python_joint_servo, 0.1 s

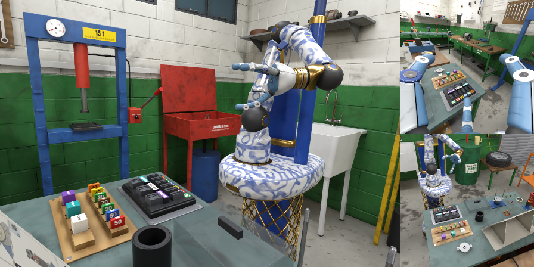R joints 4 -16 71 134 -63 93 -118, 317 110 347, 74 -67 -7, -63 -65 -43, 132, tips 0 -74 147, 64 37 147, -64 37 147. Torso joints 524. Base. Camera 864 528 335, -67 -71 -21, -73 68 3
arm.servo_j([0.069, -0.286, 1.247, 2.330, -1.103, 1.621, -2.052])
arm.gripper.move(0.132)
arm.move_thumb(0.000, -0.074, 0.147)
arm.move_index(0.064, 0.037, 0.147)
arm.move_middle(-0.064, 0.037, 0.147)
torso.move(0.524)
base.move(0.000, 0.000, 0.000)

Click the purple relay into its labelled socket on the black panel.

arm.servo_j([0.070, -0.324, 1.139, 2.362, -1.139, 1.471, -1.832])
arm.gripper.move(0.116)
arm.move_thumb(0.000, -0.066, 0.147)
arm.move_index(0.055, 0.032, 0.147)
arm.move_middle(-0.055, 0.032, 0.147)
